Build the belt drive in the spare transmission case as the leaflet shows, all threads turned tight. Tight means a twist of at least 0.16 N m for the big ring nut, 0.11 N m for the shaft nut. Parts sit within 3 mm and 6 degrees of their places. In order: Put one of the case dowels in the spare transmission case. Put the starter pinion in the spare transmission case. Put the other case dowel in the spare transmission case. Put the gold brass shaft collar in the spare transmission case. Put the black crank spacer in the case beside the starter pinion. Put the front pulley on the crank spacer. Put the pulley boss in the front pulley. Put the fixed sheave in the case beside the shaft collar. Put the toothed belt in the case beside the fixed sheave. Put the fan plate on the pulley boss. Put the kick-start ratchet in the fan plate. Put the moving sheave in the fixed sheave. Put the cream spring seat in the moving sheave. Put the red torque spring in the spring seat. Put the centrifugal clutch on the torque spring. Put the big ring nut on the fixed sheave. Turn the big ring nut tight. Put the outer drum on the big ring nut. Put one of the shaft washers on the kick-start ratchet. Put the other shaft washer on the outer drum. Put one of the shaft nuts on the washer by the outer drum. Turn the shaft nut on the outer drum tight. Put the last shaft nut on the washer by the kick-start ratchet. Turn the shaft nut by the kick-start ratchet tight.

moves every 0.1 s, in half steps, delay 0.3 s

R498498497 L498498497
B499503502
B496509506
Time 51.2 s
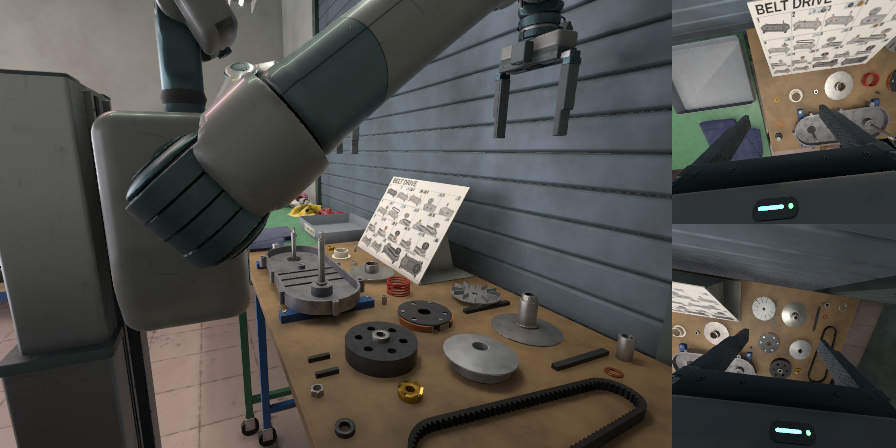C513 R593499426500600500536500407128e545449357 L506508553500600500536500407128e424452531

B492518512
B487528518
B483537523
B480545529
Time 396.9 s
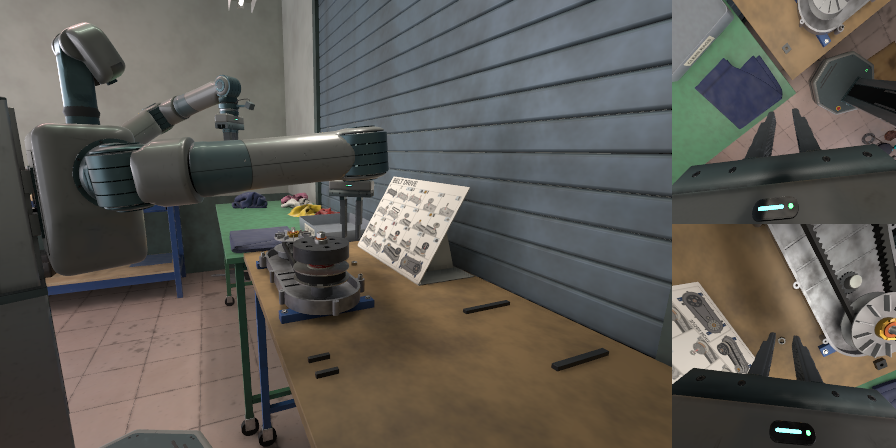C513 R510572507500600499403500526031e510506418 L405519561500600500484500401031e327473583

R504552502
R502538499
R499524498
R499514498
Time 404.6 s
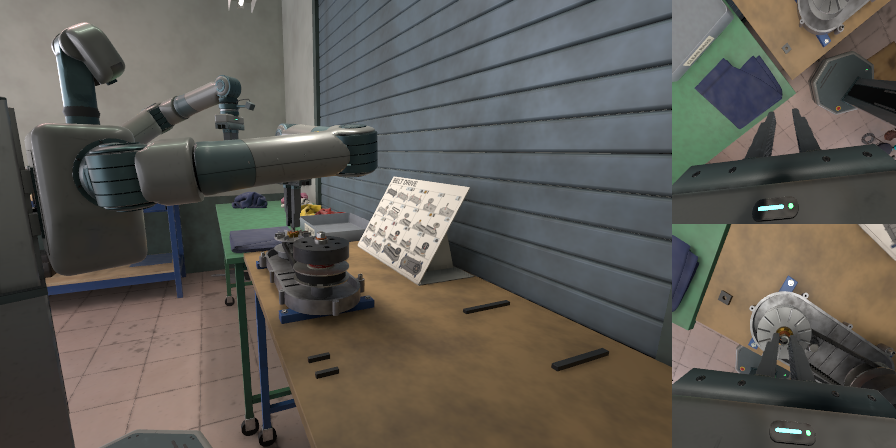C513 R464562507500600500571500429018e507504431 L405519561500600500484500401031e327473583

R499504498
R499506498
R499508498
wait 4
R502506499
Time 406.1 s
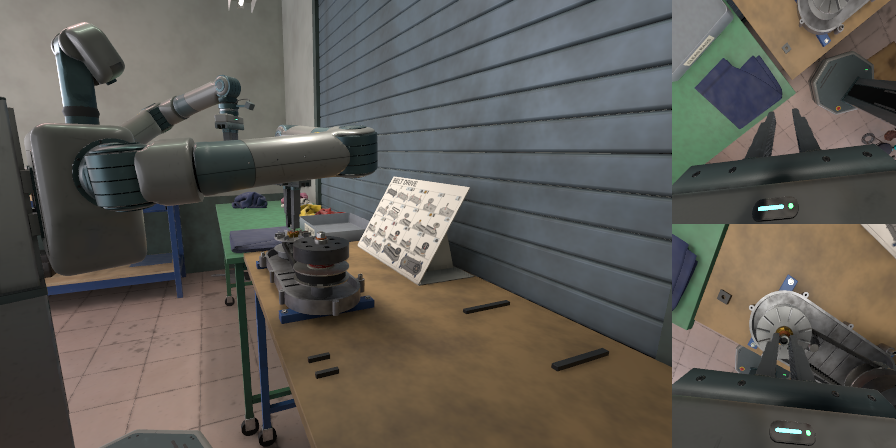C513 R464563507500600500571500429018e507505431 L405519561500600500484500401031e327473583

R500506496
R500506496
R500508496
R500508496498500501500
R498508497
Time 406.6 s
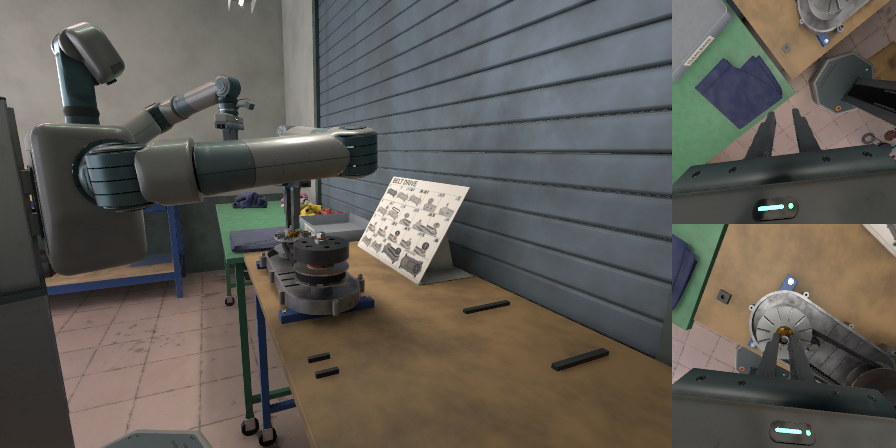C513 R464564507500600500571500429018e507505431 L405519561500600500484500401031e327473583

hold
R498510497
R500510496
R500508496500500500500
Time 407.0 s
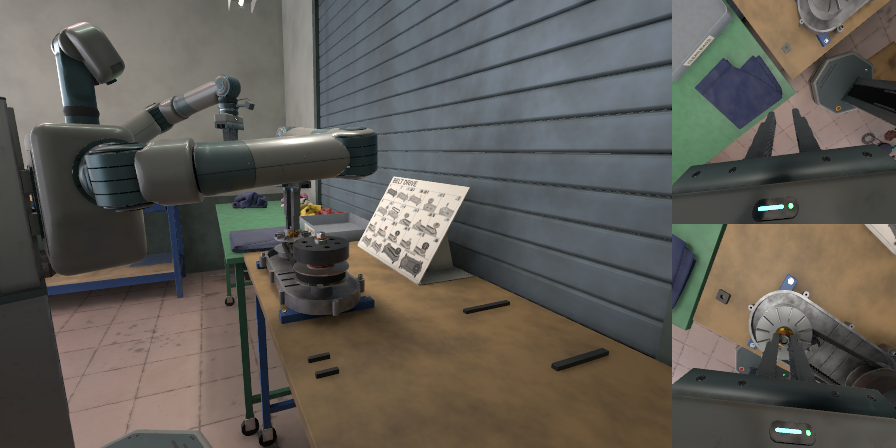C513 R464564507500600500571500429018e507506431 L405519561500600500484500401031e327473583

hold
hold
R500506496
R501500497 L500500496
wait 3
L501500497
R501502497500524500500
R499502498500568500500
R499502498500610500500
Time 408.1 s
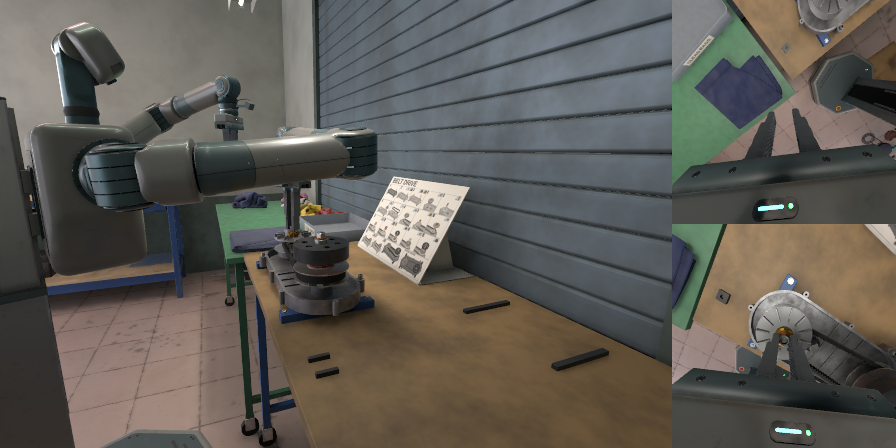C513 R464564507500600500571500429018e507506431 L404519561500600500484500401031e327473583

R499502498500632500500
R499502498500638500500e493488516 L500500496
R499502498500638500500
R501502497500638500500
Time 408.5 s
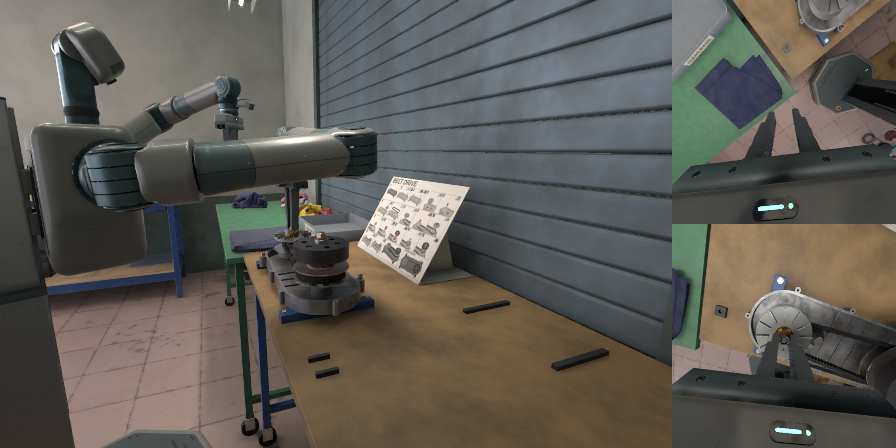C513 R464564507500600499553500415018e507505431 L405519561500600500484500401031e327473583

R501502497500640500500
R501502497499640498500
R502502499499640498500e493488519
R502502499499640498500
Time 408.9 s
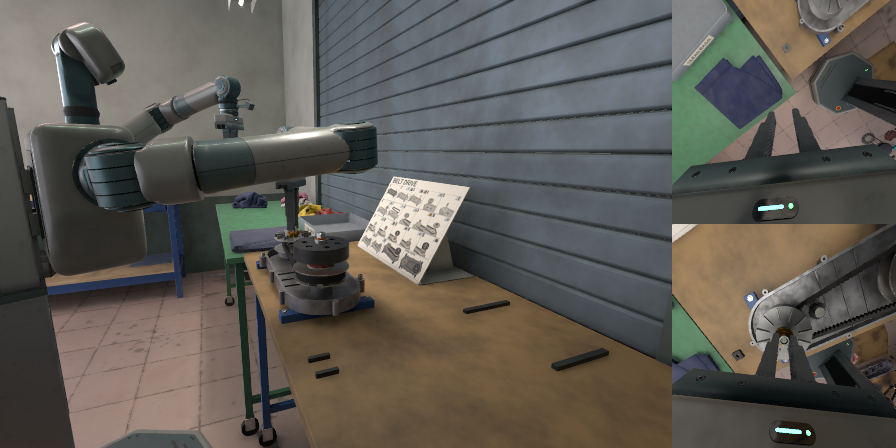C513 R464564507500600500465500406018e506503431 L404519561500600500484500401031e327473583

R501502497500640500500
R501502497500640500500e492486517
R502502496500640500500
R502502496500640500500
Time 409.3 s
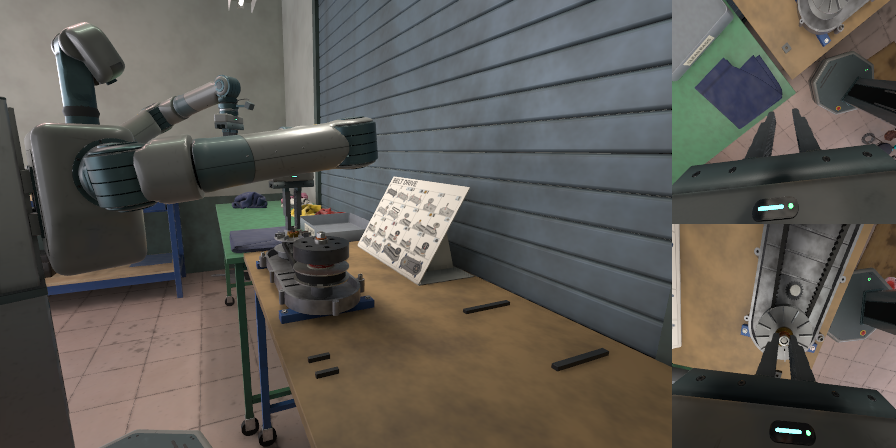C513 R464564507500600500407500463018e506500431 L404519561500600500484500401031e327473583

R502500496500640500500
R502500496500640500500
R502500496500640500500e490480518
R501498495500640500500
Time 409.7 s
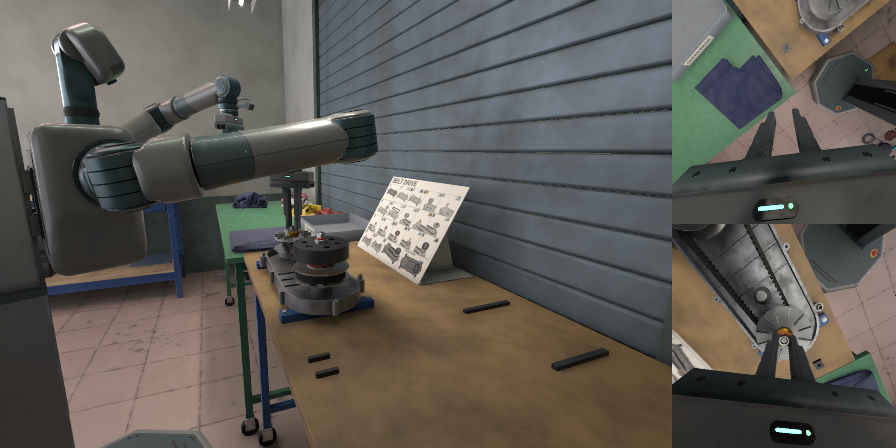C513 R464564507500600500406500534018e506497430 L404519561500600500484500401031e327473583

R500498496500640500500
R500498496500640500500
R500498496500640500500
R500496496500614500500
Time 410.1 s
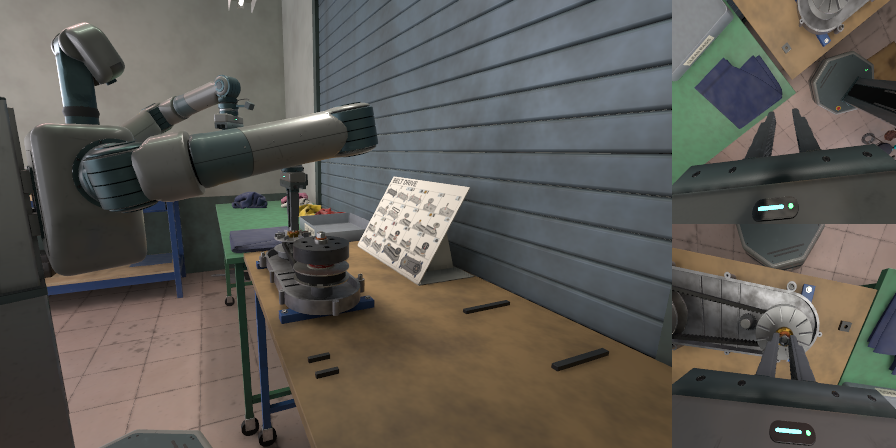C513 R465564507500600500471500596018e505493429 L404519561500600500484500401031e327473583

R500496496500570500500
hold
R501496497500510500500
hold
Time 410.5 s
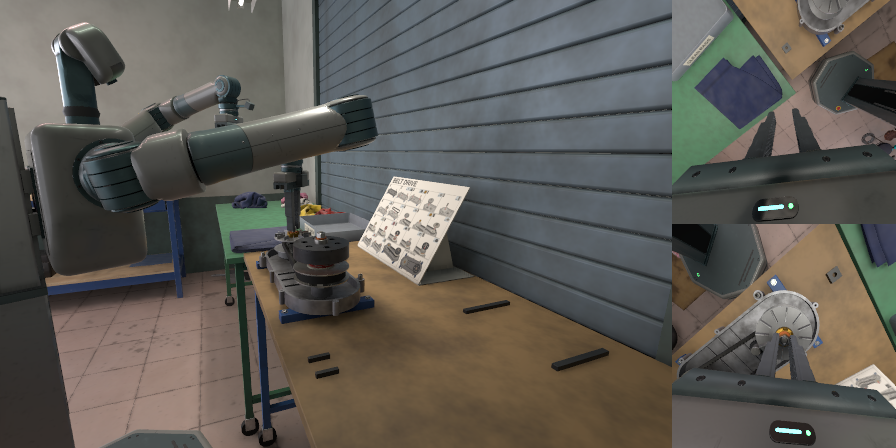C513 R465564507500600500549500587018e505490429 L405519561500600500484500401031e327473583

hold
R500500496
hold
hold
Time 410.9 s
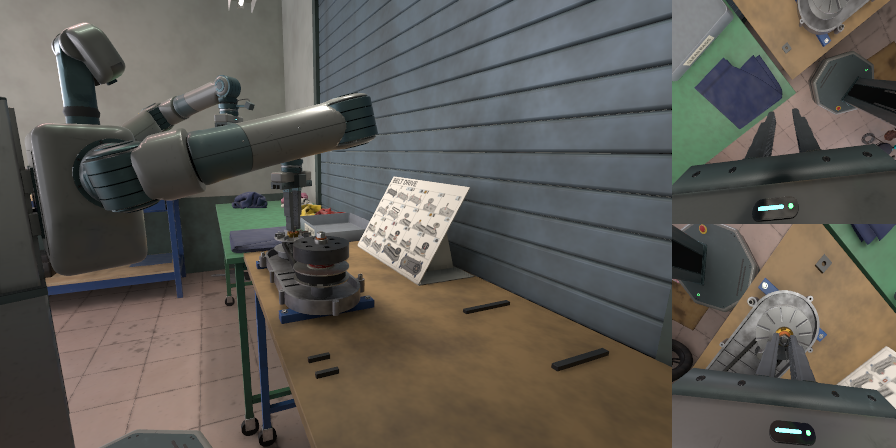C513 R465564507500600500560500580018e505490429 L405519561500600500484500401031e327473583

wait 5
R500500496500500500510
hold
hold
R499500498500472500500
R499498498500428500500
R499498498500390500500
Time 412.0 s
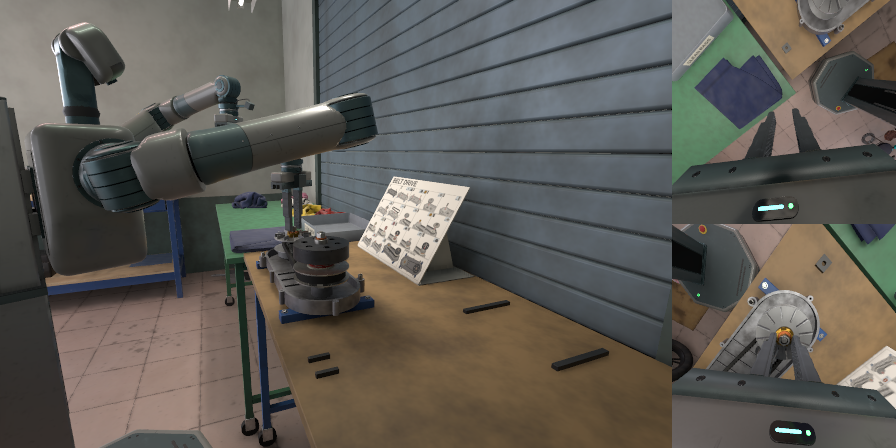C513 R465564507500600500560500580028e505490429 L405519561500600500484500401031e327473583

R499498498500372500500
R499500498500366500500
R499500498500366500500e497522523
R499500498500364500500
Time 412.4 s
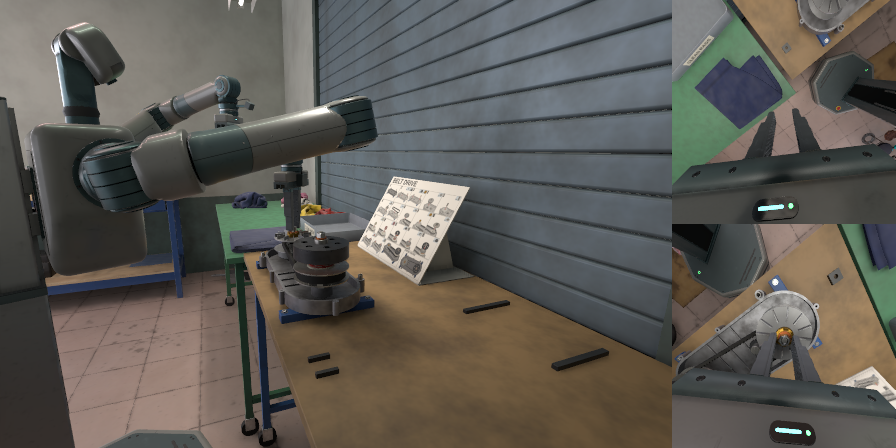C513 R465564507500600500531500595028e505492429 L404519561500600500484500401031e327473583

R501500497500364500500
R500502496500364500500
R500500496501366502500
R500500496501366502500e496520521
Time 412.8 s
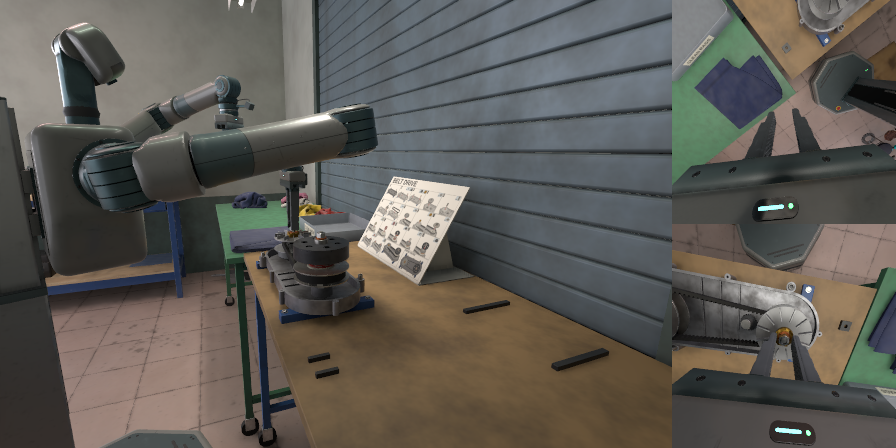C513 R464564507500600500463500593028e505495430 L405519561500600500484500401031e327473583

R499500498501364502500
R499500498502364499500
R499502498502364499500
R500502496500364500500
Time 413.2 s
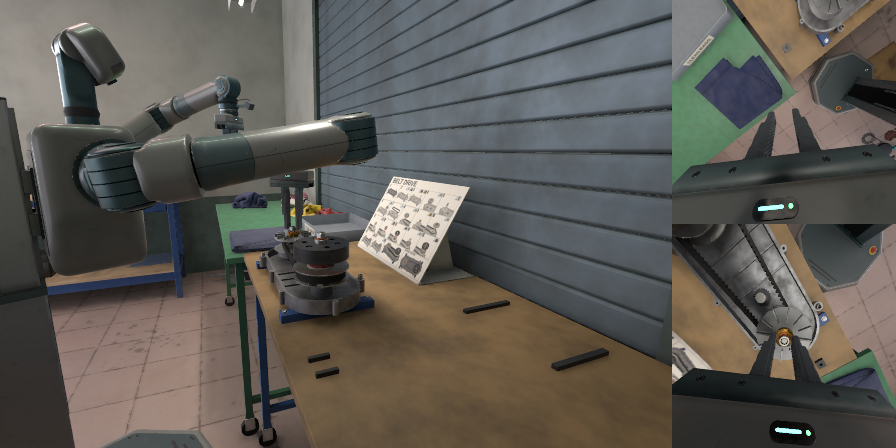C513 R464564507500600499404500528028e506499430 L405519561500600500484500401031e327473583

R500502496500364500500e495518522
R501500497500366500500
R501500497500366500500
R500500496500364500500
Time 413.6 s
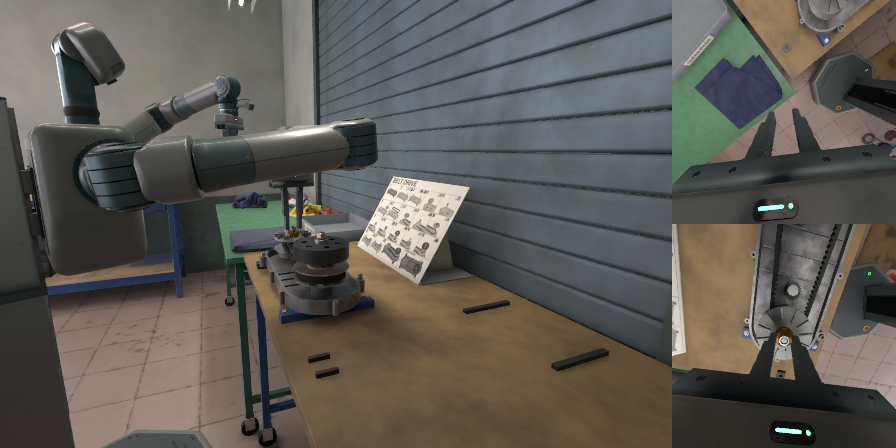C513 R464564507500600500409500459028e506502431 L404519561500600500484500401031e327473583

R500500496500364500500
R500500496500364500500e495516519
R501500497500366500500
R499500498498364501500
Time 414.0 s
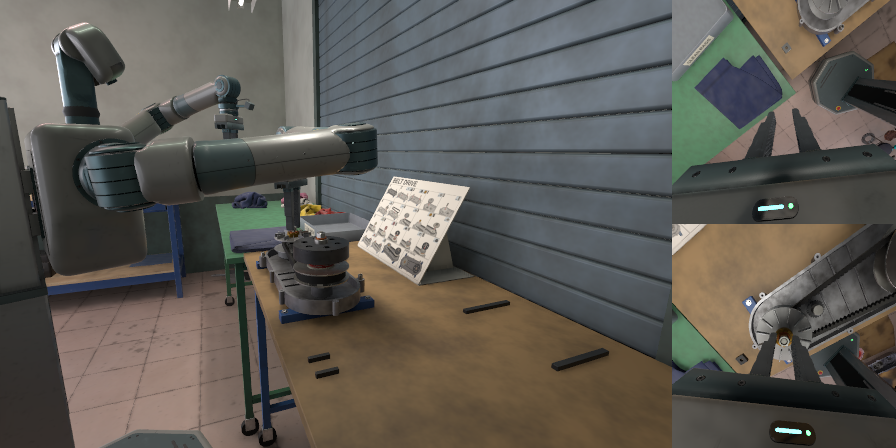C513 R464564507500600500476500403028e507504431 L404519561500600500484500401031e327473583

R499500498500364500500
R498500497500364500500e493514523
R500500496500366500500
R500500496500394500500
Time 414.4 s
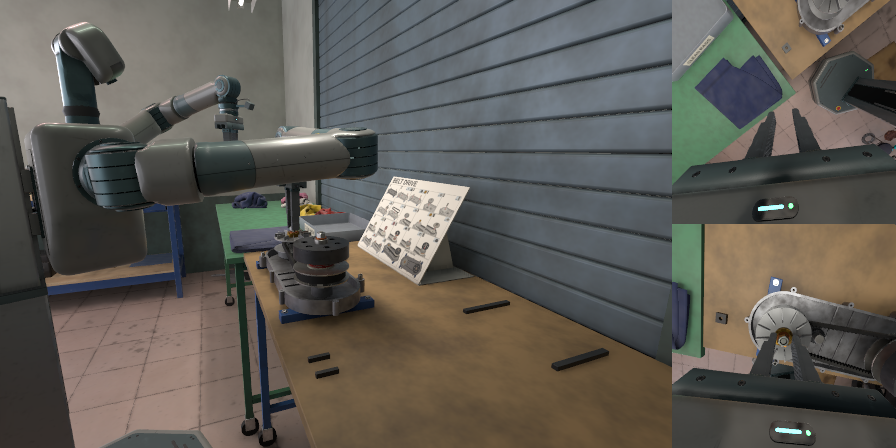C513 R465564507500600500545500411028e507506431 L405519561500600500484500401031e327473583

R501502497500436500500
hold
hold
hold
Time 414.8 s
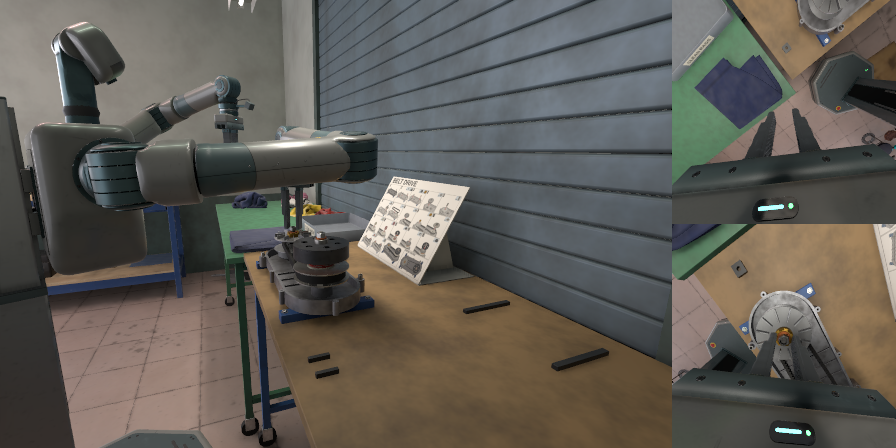C513 R464564507500600500597500476028e507508432 L404519561500600500484500401031e327473583

R498500497500500500472
hold
hold
hold
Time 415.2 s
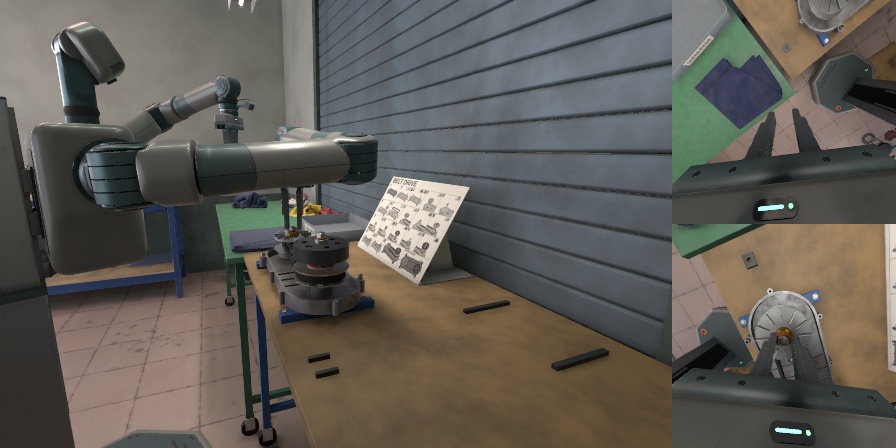C513 R465564507500600500599500488028e507509432 L404519561500600500484500401031e327473583

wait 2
R501500497500544500500
R501500497500590500500
R501500497500622500500e496492512
R501500497500632500500
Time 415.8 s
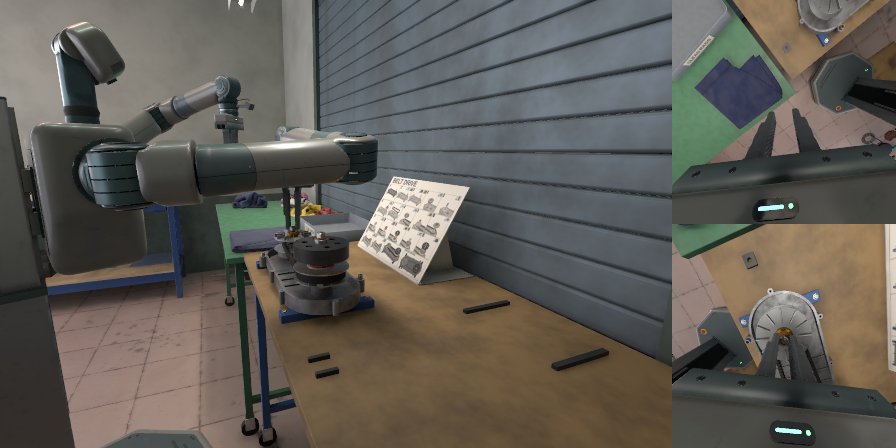C513 R464564507500600500599500487018e507509432 L405519561500600500484500401031e327473583

R501500497500634500500
R501500497500636500500
R501500497502636499500e494486513
R501500497502636499500
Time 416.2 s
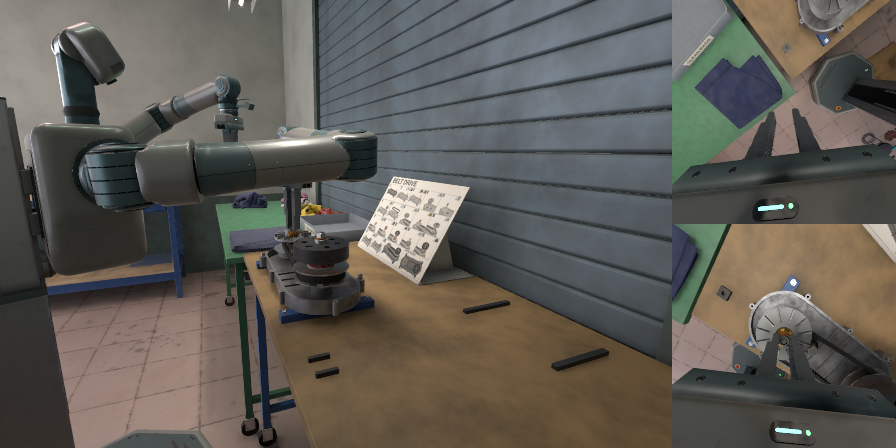C513 R464564507500600499575500434018e507507432 L404519561500600500484500401031e327473583

R501500497502636499500
R501500497500636500500
R501500497500634500500
R501500497499634498500
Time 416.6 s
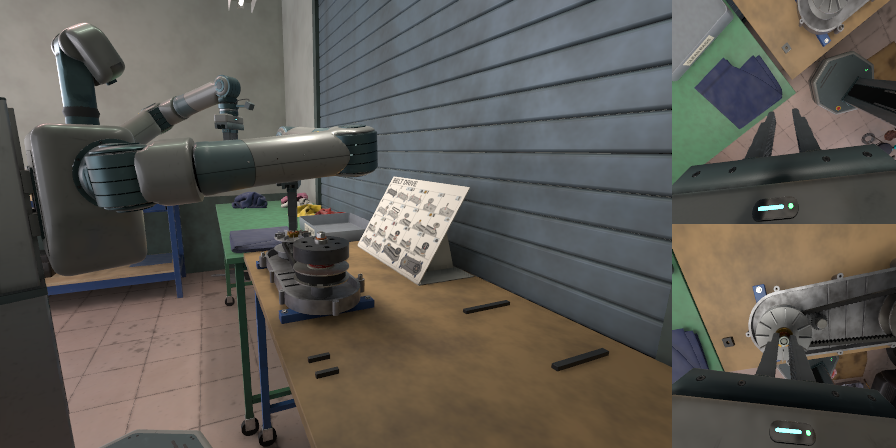C513 R464564507500600500504500400018e507505431 L404519561500600500484500401031e327473583

R501500497499636498500e493484516
R501500497499636498500
R501500497500636500500
R501500497500636500500
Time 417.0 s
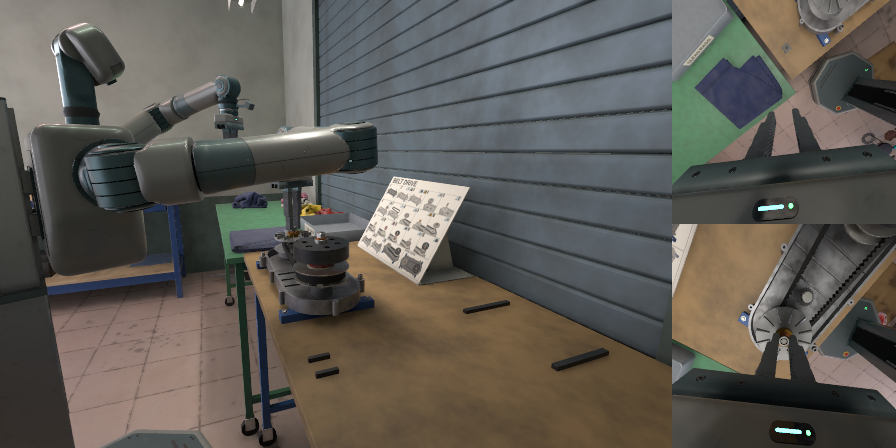C513 R464564507500600500424499435018e506503431 L404519561500600500484500401031e327473583

R501500497499636498500
R501500497499636498500e491484520
R501500497499634498500
R501500497499634498500
